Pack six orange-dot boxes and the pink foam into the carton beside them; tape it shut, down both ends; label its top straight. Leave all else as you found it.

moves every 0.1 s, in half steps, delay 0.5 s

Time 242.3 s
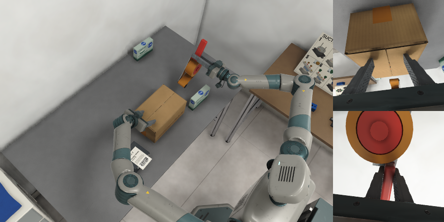C559 R568818533424498564441463428022e699797469 L509858454546570555423500564073e491789334

hold
hold
hold
R492494489
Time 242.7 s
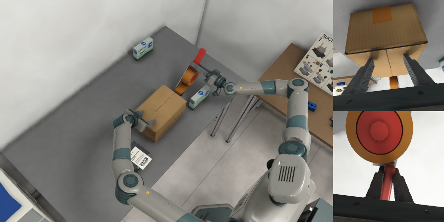C559 R567836532424499565445449434022e696805469 L509858454546570555423500564073e491789334

R483494479
R478494472e481500507
R480492473
R485480480500500498500
R490464484503500496500
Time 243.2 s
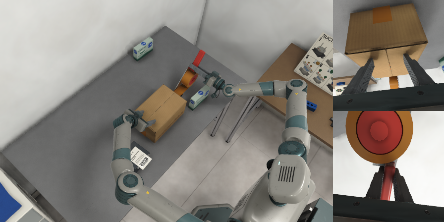C559 R567837531424499565445448434022e696806469 L509858454546570555423500564073e491789334

R490448484505498497500
R488438484505498497500
R484432482507498495500
R483428479509500493500
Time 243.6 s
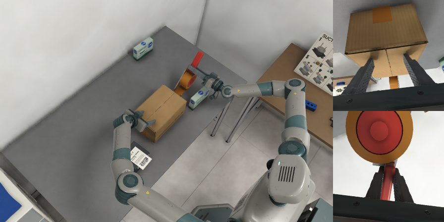C559 R564837528424499565445448434022e694806470 L509858454546570555423500564073e491789334

R478422472516500488500
R471416463520500485500e484466510
R455422445528500478500
R441436431532500474500
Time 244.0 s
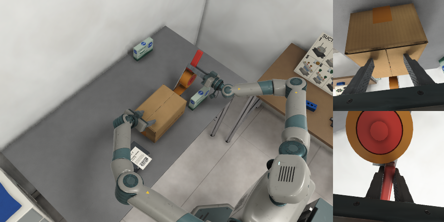C559 R563831526424500565443453433022e694803470 L509858454546570555423500564073e491789334

R433458419537500469500
R428474415539498469500
R424482410537498469500e416496520
R421492404535498471500e402492520 L497502492
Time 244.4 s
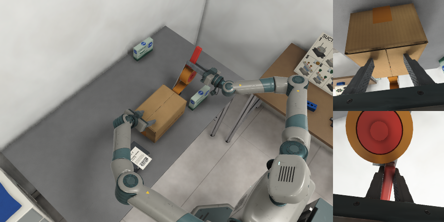C559 R559818522424500565439464429022e693797472 L509858454546570555423500564073e491789334

R414498397532500472500 L480476471
R409504390532500472500 L460446444
R404508385530500472500e363504508 L438426414502500500500
R403512379530498474500e356500501 L430426397505500497500
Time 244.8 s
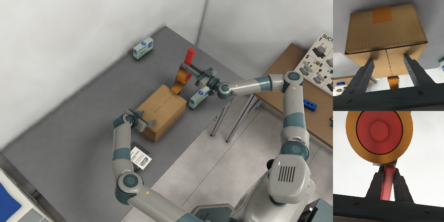C559 R551811512424500565436487425022e685796474 L509858454546570555423500564073e491789334

R402516381528498474500 L428444384505500495500
R402518383528498474500 L427460378505502493500
R402522385528500474500e342504475 L427468376507502493500e461504381
R404526383526500475500e341506465 L427472374507502493500e469508382
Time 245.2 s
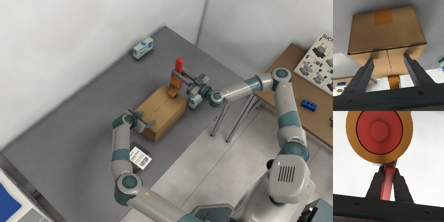C559 R538809497424499565435511424022e669795477 L507856451545571554423500564074e489788332

R404528383526500475500e341506455 L427474374509500493500e471520381
R406530383526500477500e346504447 L427472374507500493500e483534384
R407534387526500477500e351508438 L428474372507500493500e484532390
R407536387526500477500e359508431 L427474374507502493500e489524397
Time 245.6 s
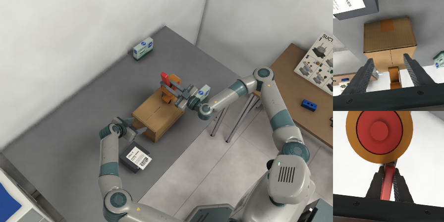C559 R522810478423499564439534428022e646794476 L495846434546568556423500564074e481783313

R411540390526500477500e366512424 L429474374507502493500e496516402
R413542392524500477500e373512417 L431472377507502493500e497514411
R414544395524498477500e379514412 L431472377507500493500e502514419
R414546395524498477500e386518407 L431472377509500493500e505524424
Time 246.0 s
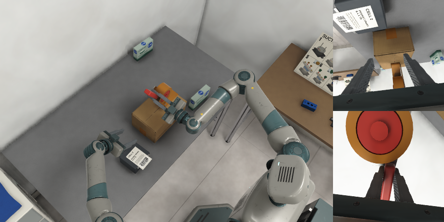C559 R507813460424499565445555436022e621794470 L484842414549564559423500564074e476785293

R416550397526500477500e393520402 L429474374509500493500
R419550401526500477500e402522399 L434476381507502493500
R428548409523500479500e417522405 L452480414505502495500
R439546422519500481500e434524416
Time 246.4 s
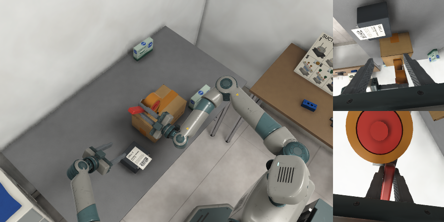C559 R491819440424499565456574449022e594794455 L470837391551559562423500564074e476788272

R457546445514500484500e453528435 L494494485
R476548468512500488500e468526453
R494540489512500490500 L504496501
R506536501509498493500
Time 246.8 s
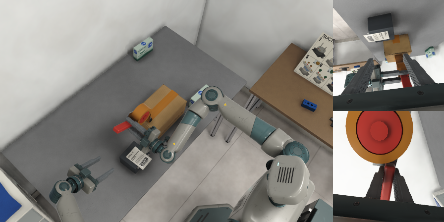C559 R478826426423499564466586461022e581795443 L460834373553555565423499564074e477790262

R509532507
R509532509507500497500
R509536509
R507540507
